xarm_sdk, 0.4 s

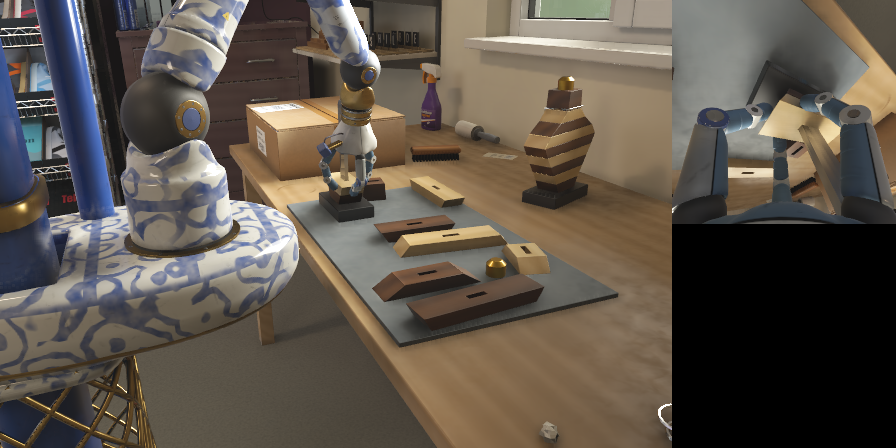R 419 292 75, -1 27 -96, 1 96 27, 42, tips 0 -23 143, 30 12 145, -31 11 145. Base. Camera 28 -791 431, 29 89 -36, 94 -33 -4
arm.set_servo_cartesian([419.2, 291.6, 75.1, 164.5, -0.9, 179.4])
arm.set_gripper_position(251)
arm.move_thumb(0.0, -22.7, 142.6)
arm.move_index(29.6, 11.5, 145.4)
arm.move_middle(-30.6, 10.9, 145.0)
base.move(0.0, 0.0, 0.0)

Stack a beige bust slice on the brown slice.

arm.set_servo_cartesian([418.6, 291.5, 74.8, 164.5, -0.9, 179.6])
arm.set_gripper_position(269)
arm.move_thumb(0.0, -24.5, 142.7)
arm.move_index(31.2, 12.6, 145.5)
arm.move_middle(-32.4, 12.0, 145.2)
base.move(0.0, -0.1, 0.0)
